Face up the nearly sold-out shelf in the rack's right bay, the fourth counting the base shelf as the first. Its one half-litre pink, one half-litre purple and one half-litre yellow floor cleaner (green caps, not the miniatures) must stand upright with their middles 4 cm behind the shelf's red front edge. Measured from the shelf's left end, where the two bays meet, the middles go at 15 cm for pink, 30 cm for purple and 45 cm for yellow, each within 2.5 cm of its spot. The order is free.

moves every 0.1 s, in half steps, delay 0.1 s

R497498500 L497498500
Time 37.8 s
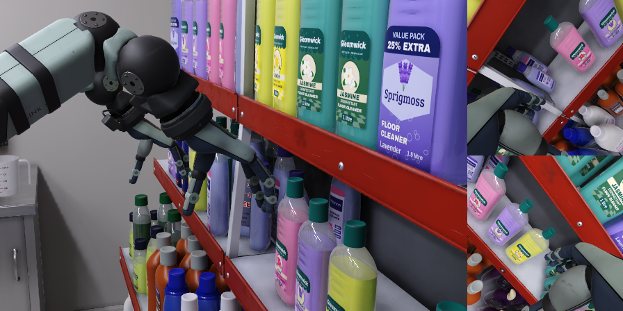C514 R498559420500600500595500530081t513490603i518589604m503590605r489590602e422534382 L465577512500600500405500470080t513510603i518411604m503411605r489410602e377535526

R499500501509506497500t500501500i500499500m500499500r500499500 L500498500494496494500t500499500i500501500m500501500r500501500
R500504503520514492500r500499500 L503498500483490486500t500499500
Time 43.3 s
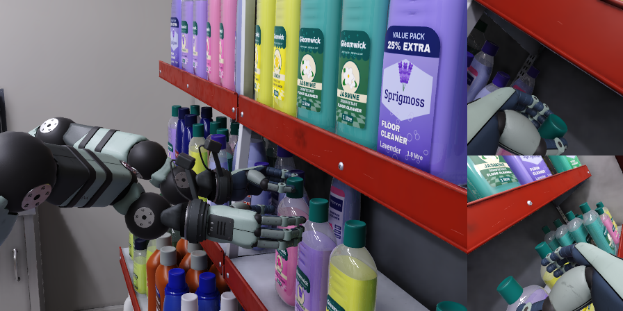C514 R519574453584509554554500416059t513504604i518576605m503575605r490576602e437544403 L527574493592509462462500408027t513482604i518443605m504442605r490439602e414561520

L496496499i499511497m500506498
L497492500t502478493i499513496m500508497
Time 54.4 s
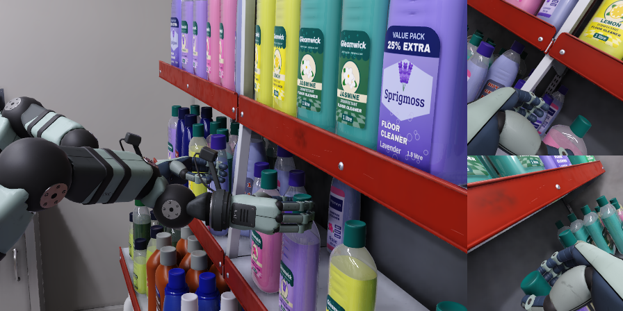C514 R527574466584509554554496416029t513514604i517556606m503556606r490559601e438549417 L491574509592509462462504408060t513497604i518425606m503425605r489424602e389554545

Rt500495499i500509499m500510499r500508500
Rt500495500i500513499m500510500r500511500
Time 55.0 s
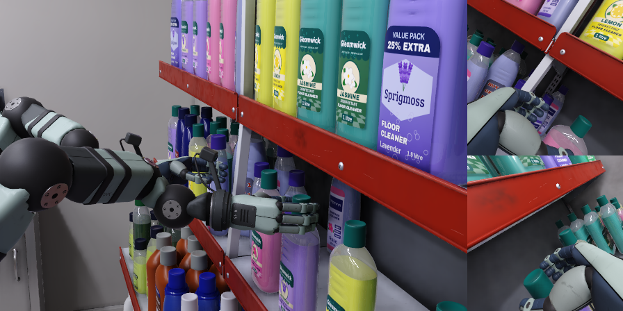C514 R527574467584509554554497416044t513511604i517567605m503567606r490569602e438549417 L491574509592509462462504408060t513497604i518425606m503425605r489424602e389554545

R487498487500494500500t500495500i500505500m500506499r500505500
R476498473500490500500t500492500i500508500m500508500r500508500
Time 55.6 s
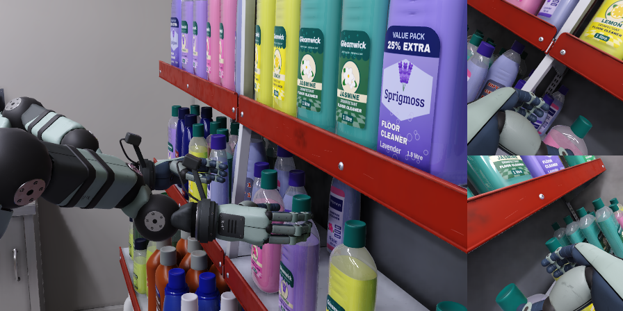C514 R521574451578509562562497422059t513503604i517575605m503575605r490576602e435542396 L491574509592509462462504408060t513497604i518425606m503425605r489424602e389554545

R524500390501488501500
R534500397501488501500
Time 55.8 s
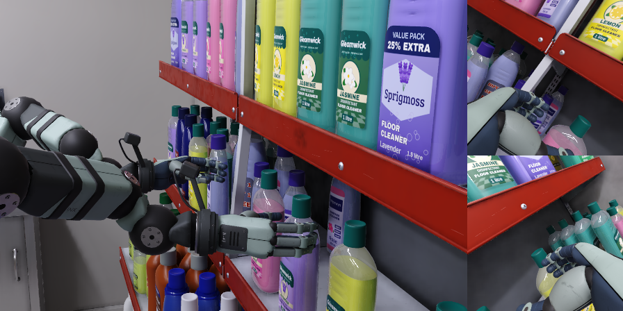C514 R522574443576509564565498424059t513503604i517575605m503575605r490576602e435542389 L491574509592509462462504408060t513497604i518425606m503425605r489424602e389554545

R535498410501488501500
R531498428501488501500
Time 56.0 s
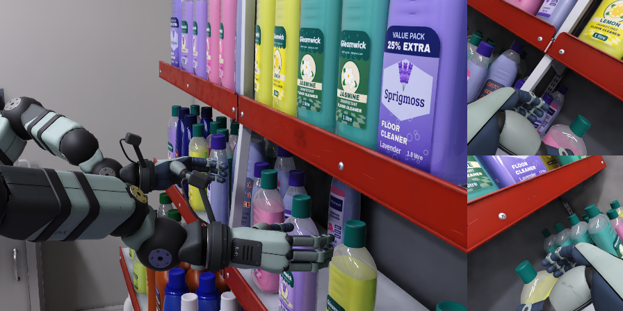C514 R527574432573509567568499427059t513503604i517575605m503575605r490576602e434544376 L491574509592509462462504408060t513497604i518425606m503425605r489424602e389555545

R522498454501488501500
R513498473500488500500
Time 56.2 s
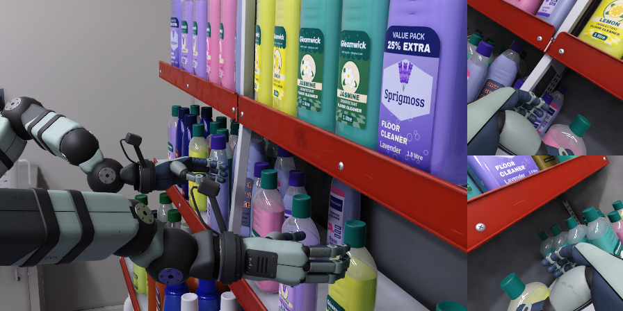C514 R530574425569509571572500430059t513503604i517575605m503575605r490576602e432548363 L491574509592509462462504408060t513497604i518425606m503425605r489424602e389555545

R504496490
hold
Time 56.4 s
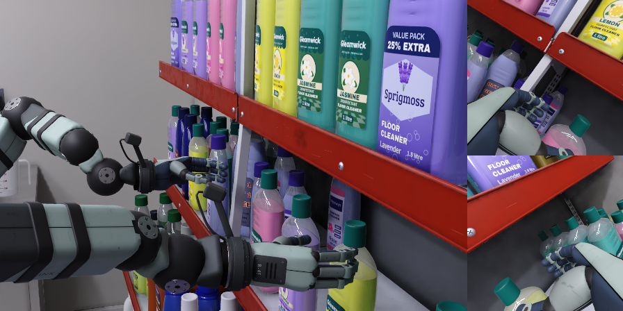C514 R531574423567509573574500432059t513503604i517575605m503575605r490576602e432549362 L491574509592509462462504408060t513497604i518425606m503425605r489424602e389555545

hold
R496498501
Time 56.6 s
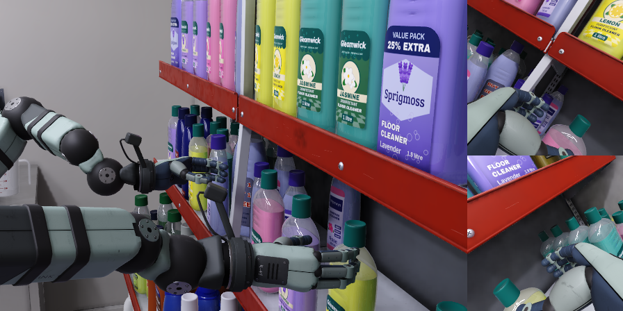C514 R531574423567509573574500433059t513503604i517575605m503575605r490576602e432549361 L491574509592509462462504408060t513497604i518425606m503425605r489424602e389555545

hold
hold
hold
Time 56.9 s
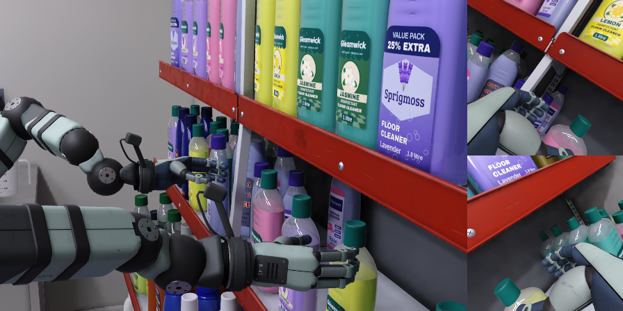C514 R531574423567509573574500433059t513503604i517575605m503575605r490576602e432549361 L491574509592509462462504408060t513497604i518425606m503425605r489424602e389555545

R497498503
hold
hold
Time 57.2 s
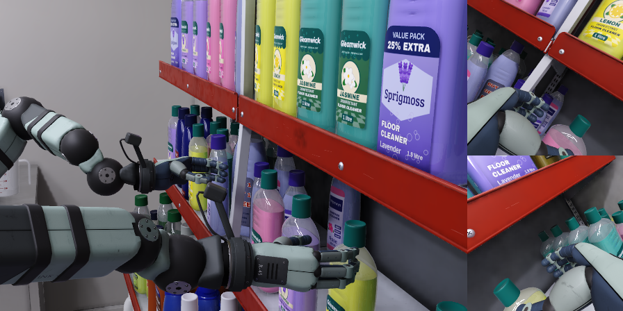C514 R531574424567509573574500433059t513503604i517575605m503575605r490576602e432549361 L491574509592509462462504408060t513497604i518425606m503425605r489424602e389555545

hold
R512498519t500502500i500499500r500499500
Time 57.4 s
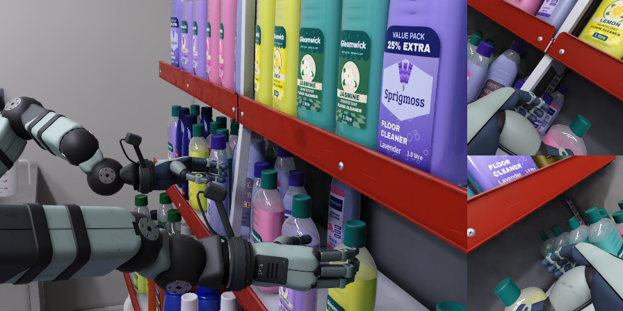C514 R531574424567509573574500433059t513503604i517575605m503575605r490576602e432549361 L491574509592509462462504408060t513497604i518425606m503425605r489424602e389555545

R531496540t500504500i500498500m501498500
R543498556t500503500i500499500m501500500r500495500
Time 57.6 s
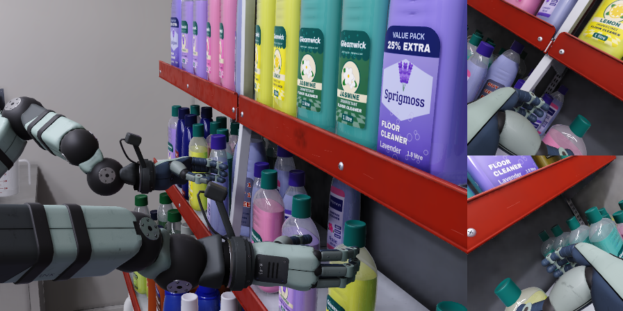C514 R533574426567509574574500433058t513504604i517575605m503575605r490576602e434549366 L491574509592509462462504408060t513497604i518425606m503425605r489424602e389554545

R544498557t500508500i500495500m500497500r500493500
R533498543t500502500i500498500m500499500r499500500
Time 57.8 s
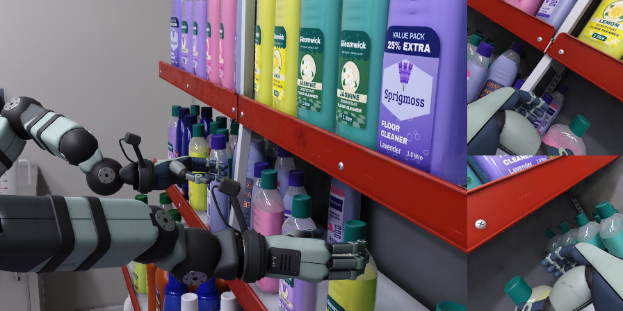C514 R537574430567509574574500433056t513506604i517574605m504574605r490574602e436549369 L491574509592509462462504408060t513497604i518425606m503425605r489424602e389555545

R518498524t500503500i500496500m500495500r500499500
R504496507501500499500t500504500m500499500r500498500
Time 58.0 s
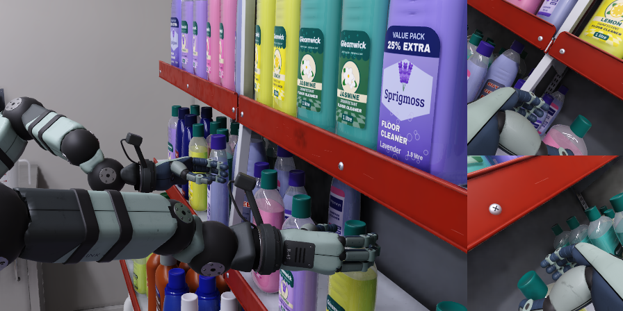C514 R542574436567509574574500433050t513509604i517571605m503573605r489572602e440550376 L491574510592509462462504408060t513497604i518425606m503425605r489424602e389554545

Rt501515499i500491500m500496500
Rt500501500i500498500
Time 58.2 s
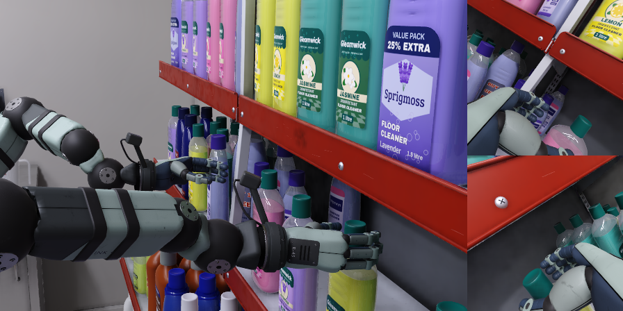C514 R542574437567509574574500433048t513510604i517570605m503571605r490571602e440550376 L491574509592509462462504408060t513497604i518425606m503425605r489424602e389554545

Rt500504500i500496500m500496500r500496500
R499500501t500511498i500492499m500494499r500493500
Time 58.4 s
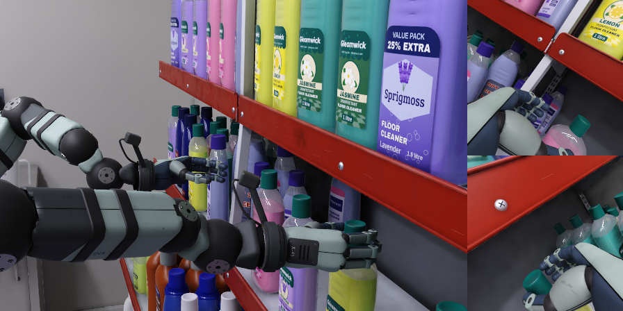C514 R542573437567509574574500433039t513516604i517566605m503569605r490569602e441550376 L491574509592509462462504408060t513497604i518425606m503425605r489424602e389554545

Rt502523494i500486498m500491498r500493500
Rt502525492i500486497m500492498r500495500
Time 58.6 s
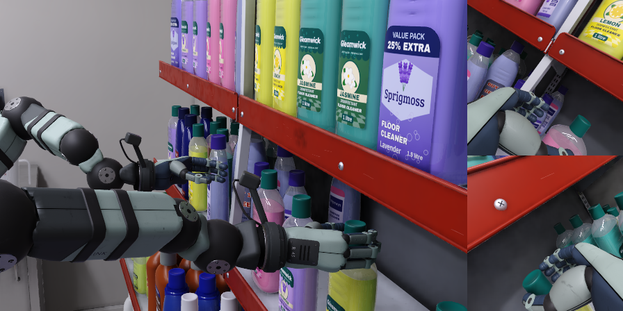C514 R542574437567509574574500433030t513520604i517561605m504565605r490565603e441550376 L491574509592509462462504408060t513497604i518425606m503425605r489424602e389554545

Rt502524492i500485497m500492499r500495499
Ri500484496r500494498
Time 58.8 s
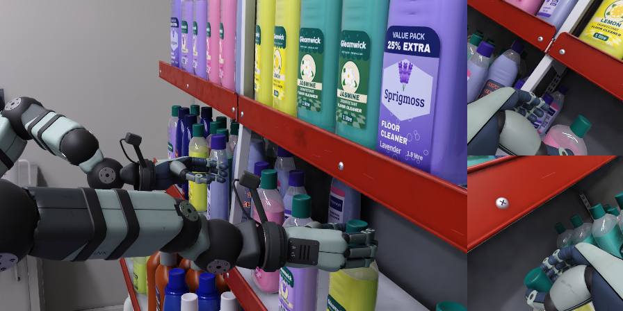C514 R542574437567509574574500433026t513523603i517561605m503561604r490564603e441550376 L491574509592509462462504408060t513497604i518425606m503425605r489424602e389554545

Rt502524492i500483496m500493499
R499494499t502525491r500496499
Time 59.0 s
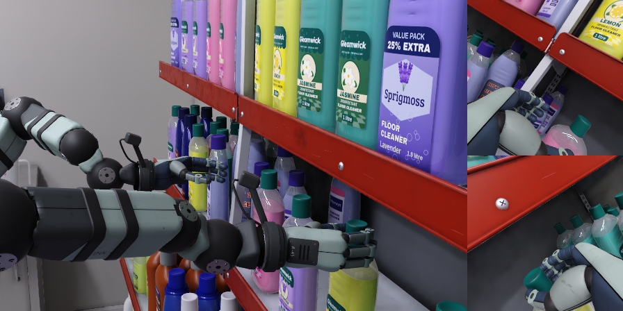C514 R542574437567509574574500433026t513522604i517560605m503561605r490563602e441550376 L491574509592509462462504408060t513497604i518425606m503425605r489424602e389554545

R499490499
R499482499
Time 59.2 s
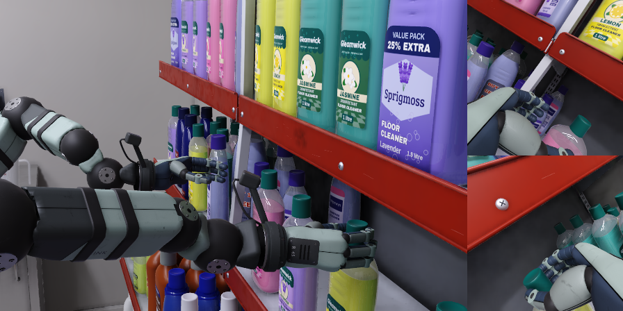C514 R542573437567509574574500433026t513522604i518560605m503560605r490562602e441550376 L491574509592509462462504408060t513497604i518425606m503425605r489424602e389554545

R496478499
R494480500
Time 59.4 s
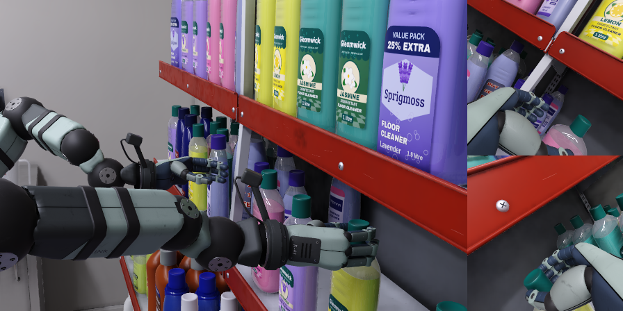C514 R543572437567509574574500433026t512522604i517560605m503561605r490562602e440550376 L491574509592509462462504408060t513497604i518425606m503425605r489424602e389555545

hold
R494490500
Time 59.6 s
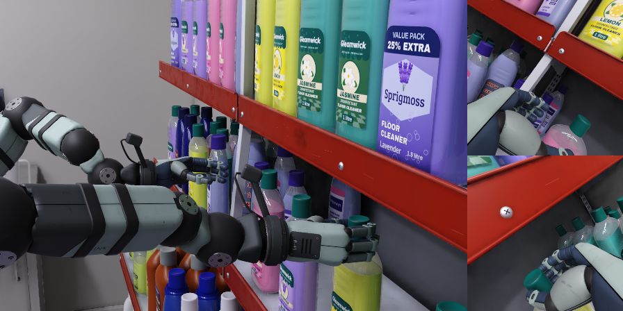C514 R543571437567509574574500433026t512522604i517560605m503561605r490562602e440549376 L491574509592509462462504408060t513497604i518425606m503425605r489424602e389554545

hold
hold
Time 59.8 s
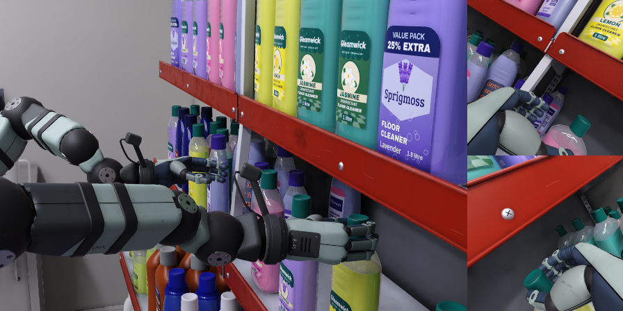C514 R542571437567509574574500433026t512522604i517560605m503561605r490562602e440549376 L491574509592509462462504408060t513497604i518425606m503425605r489424602e389554545

R494496500t505525490
R493496498
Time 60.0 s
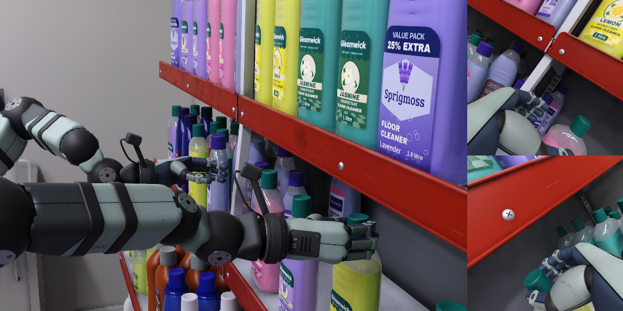C514 R543571437567509574574500433026t512522604i517560605m503561605r490562602e440549376 L491574509592509462462504408060t513497604i518425606m503425605r489424602e389554545

R490496496
R489496491499500499500
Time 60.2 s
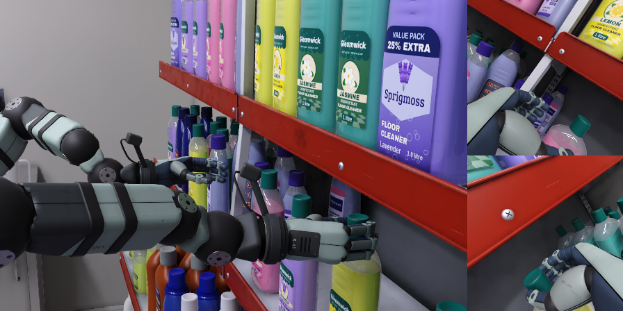C514 R542571436567509574574500433025t513522604i517560605m503561605r490562602e439549376 L491574509592509462462504408060t513497604i518425606m503425605r489424602e389554545

R487496490m501493498r499498500
R486496488499500499500
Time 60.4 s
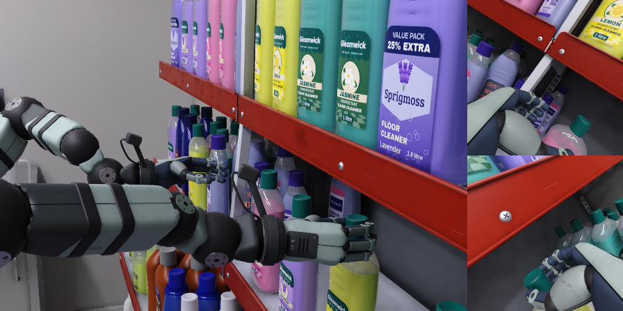C514 R542571436567509574574499433025t513522604i517560605m503561605r490562602e439549375 L491574509592509462462504408060t513497604i518425606m503425605r489424602e389554545

R485496490497500497500
R485498490
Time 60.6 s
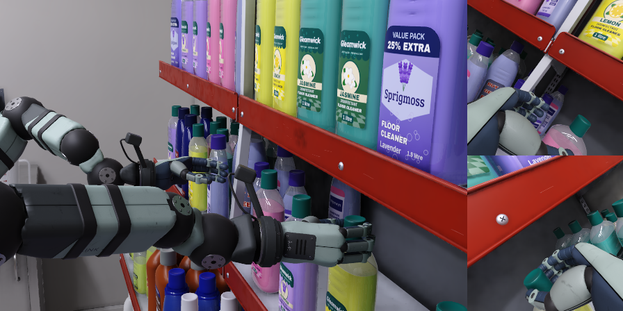C514 R541571434567509573574499433025t513522604i517560605m504561605r490562602e438549374 L491574509592509462462504408060t513497604i518425606m503425605r489424602e389554545

R486500488
R487502490500498497500
